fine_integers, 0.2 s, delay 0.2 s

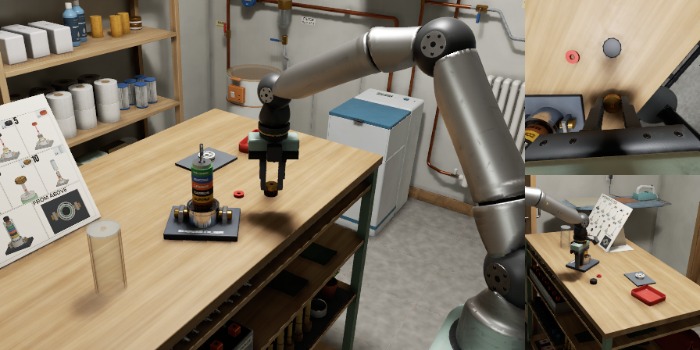R 589 -119 76, 0 1 -100, -79 -61 0, 28. Camera 14 778 651, 49 -74 -46, -82 -57 3
58903,-11907,7562,-28194,13772,70,2817

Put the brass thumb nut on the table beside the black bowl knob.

58641,-12227,2144,-27886,14384,68,0
